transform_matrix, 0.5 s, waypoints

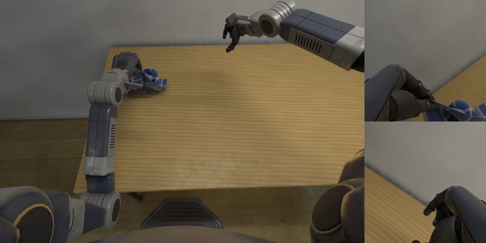R 690 -167 1042, 17 20 -96, 97 14 20, 29, tips 15 16 124, 15 78 125, 6 43 75, -10 41 66, -22 39 60. L 598 165 993, 53 -6 -84, -84 7 -54, 0, tips 15 -44 125, 22 -54 127, 4 -48 126, -12 -47 122, -28 -49 109. Base. Head 0 60. Camera 101 -1 1478, 49 0 -87, 0 -100 0
right matrix: -0.171 0.970 0.173 0.690 0.970 0.136 0.201 -0.167 0.172 0.202 -0.964 1.042; gripper: 0.029; thumb: 0.015 0.016 0.124; index: 0.015 0.078 0.125; middle: 0.006 0.043 0.075; ring: -0.010 0.041 0.066; little: -0.022 0.039 0.060
left matrix: -0.091 -0.842 0.532 0.598 -0.996 0.072 -0.057 0.165 0.009 -0.535 -0.845 0.993; gripper: 0.000; thumb: 0.015 -0.044 0.125; index: 0.022 -0.054 0.127; middle: 0.004 -0.048 0.126; ring: -0.012 -0.047 0.122; little: -0.028 -0.049 0.109
base: 0.000 0.000 0.000
head: 0.000 1.050

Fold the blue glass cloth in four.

right matrix: -0.171 0.970 0.173 0.690 0.970 0.135 0.202 -0.167 0.172 0.202 -0.964 1.042; little: -0.021 0.039 0.059
left matrix: -0.032 -0.788 0.615 0.598 -0.999 0.007 -0.043 0.135 0.030 -0.615 -0.788 1.063; thumb: 0.021 -0.087 0.101; index: 0.019 -0.029 0.114; middle: 0.005 -0.036 0.119
head: -0.001 1.051
